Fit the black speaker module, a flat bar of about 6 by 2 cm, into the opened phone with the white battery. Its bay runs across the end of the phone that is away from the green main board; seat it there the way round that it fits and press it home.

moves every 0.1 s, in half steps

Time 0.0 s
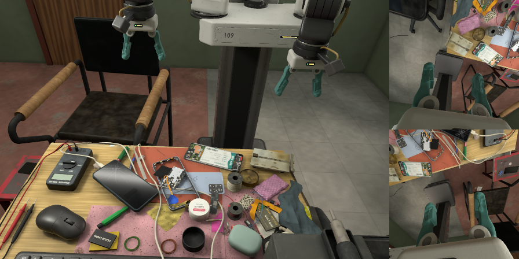C538 R471572407500600500400500502072e501481469 L562583387500600500400500503072e586492451

R501498503500500500460 L501498503
R511506493498500499460 L505498504
R522518478496502501460 L509498505
R534530460492504499500 L515498507
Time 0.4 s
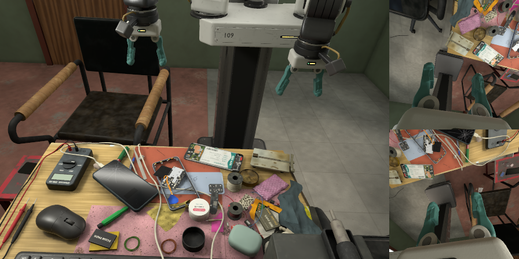C538 R473574405500600499400500503062e500482468 L562583387500600500400500503072e586492452

R545540445490504499462 L520500510
R552548437488504498500 L522500511
R555550433488504498500 L524498512
R555550433486504498500 L525496512
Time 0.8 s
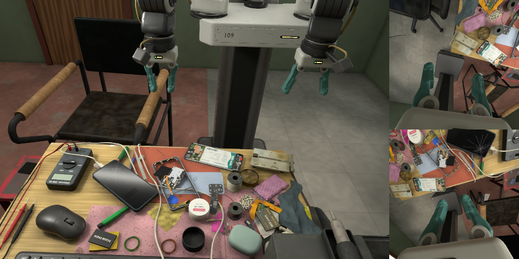C538 R484586390502600491400502507024e501488458 L567583389500600500400500503072e588490453

R555550433485504500500 L525498514
R553550433485504500500 L525498514
R553550433486504498500 L525498512
R552550435486504498500 L524498512
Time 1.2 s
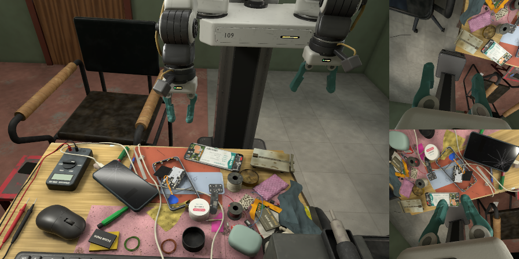C538 R496597375503598482401504509024e503497448 L572583392500600500400500503072e591488455

R554552435486504498500 L522500511
R552552435486504498500 L518500510
R552556435486504498500 L514498509
R548560440486504498500 L509498505
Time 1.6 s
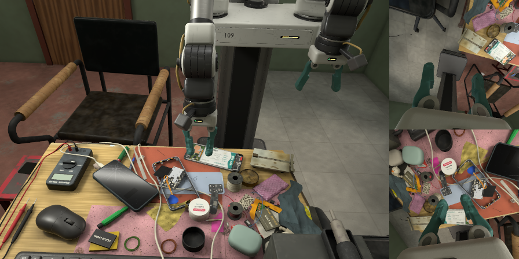C538 R507610360504596473401507512024e508509438 L576583393500600500400500503072e592487457

R544564447486504498500 L505498504
R535564456486504498500
R527560467488502498500
R517550480492502499500
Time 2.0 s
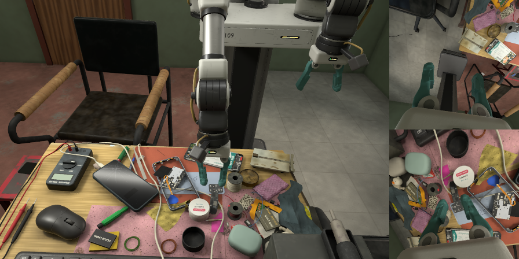C538 R514624352504594466401509514024e512524431 L576583394500600500400500503072e592486457

R509540490
R503524497498500499500
hold
R499500502
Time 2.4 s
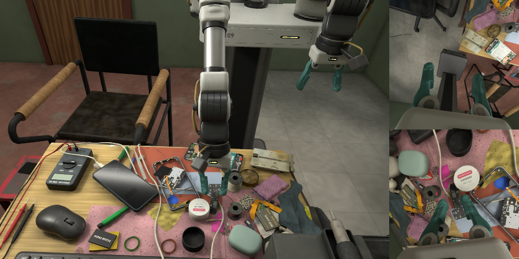C538 R514628351504594465401510514024e512530430 L576583394500600500400500503072e592487457

hold
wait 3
R501496504 L501498503
hold
R501496503
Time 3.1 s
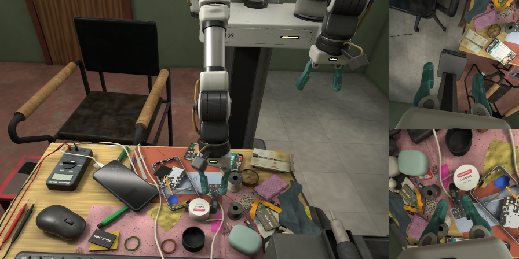C538 R515628351504594465401510514024e512529430 L576583394500600500400500503072e592486457

hold
L501498503
R499500502
R500508500499500502500
R503518499501502504500
R503522499
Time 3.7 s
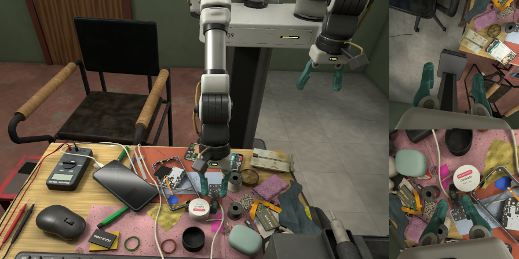C538 R515631351503594465401508514024e513532430 L576583394500600500400500503072e592486457

R502518501
R501516504
R501512504
R501508504
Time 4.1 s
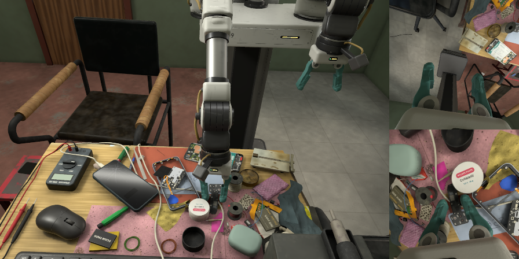C538 R515635351502594465401508515024e514535429 L576583394500600500400500503072e592486457

R501504503
hold
R501498503
R501498503500500500490
hold
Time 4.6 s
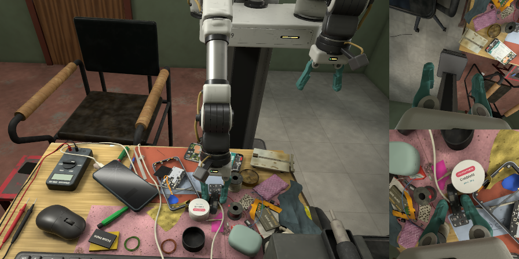C538 R515636351502594465401508515024e514536429 L576583394500600500400500503072e592486457

hold
hold
hold
hold
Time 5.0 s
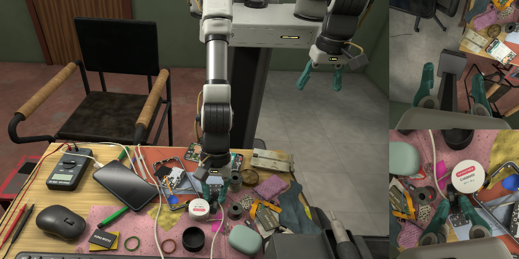C538 R515636351502594465401508515017e514536429 L576583394500600500400500503072e592486457

R499494502
R499482502
R500470500
R500458500
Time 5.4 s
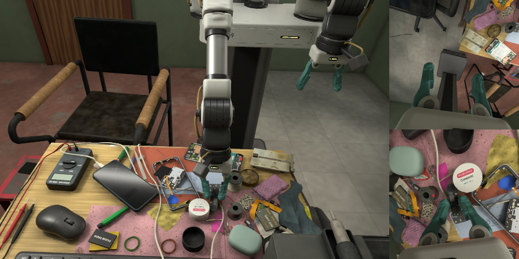C538 R515631350502594465401508515017e514533429 L576583394500600500400500503072e592486457

R498456499
R497474501
R499490502
L499498502
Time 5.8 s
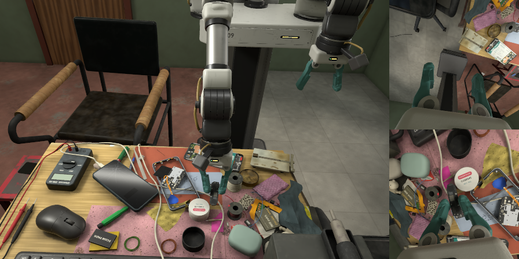C538 R515627350502594465401508515017e514529430 L576583394500600500400500503072e592486457

hold
R504496508
R513486525499504502500
R524478543501508504500
R536476560500510506500
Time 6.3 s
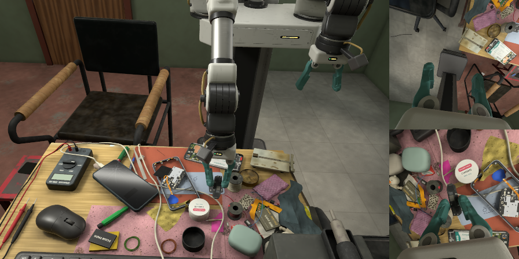C538 R517624355500594465402506517017e517523432 L576583394500600500400500503072e592486457

R541480570498510506500
R541488576498512506500
R541496576500512506500
R540504571501510504500
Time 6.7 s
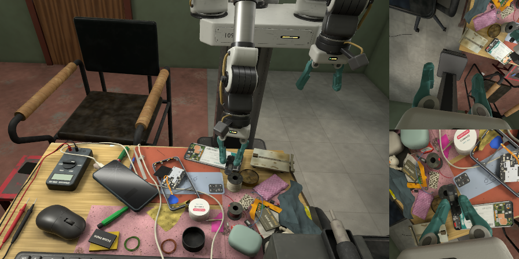C538 R526622370493593464403503525017e530512438 L576583394500600500400500503072e592486457

R537512568501510504500
R531520556499508504500
R522524543
R514522530
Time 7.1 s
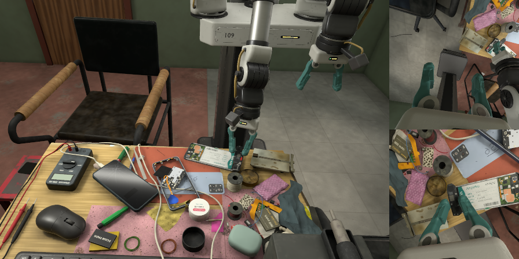C538 R532626382489593464405501530017e541511443 L576583394500600500400500503072e592487457

R509518518
R503510509
R501502504500502500500
hold
